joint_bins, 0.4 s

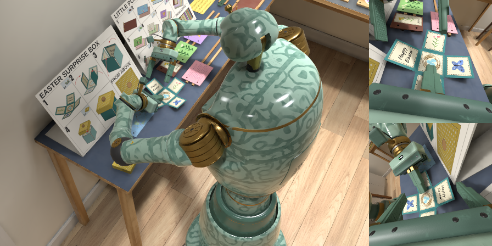R joints 65 26 -72 51 -84 90 -93, 534 -107 62, -22 78 -58, 90 -6 -43, 110. L joints 59 18 -82 68 -79 48 -87, 481 -56 16, -6 -82 -57, -100 6 1, 0. Torso joints 337. Base. Camera -326 817 1464, 36 -47 -81, -79 -62 0

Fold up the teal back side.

122 129 128 132 128 122 129 255 128 128 128 128 128 128 128 0 128 128 128 128
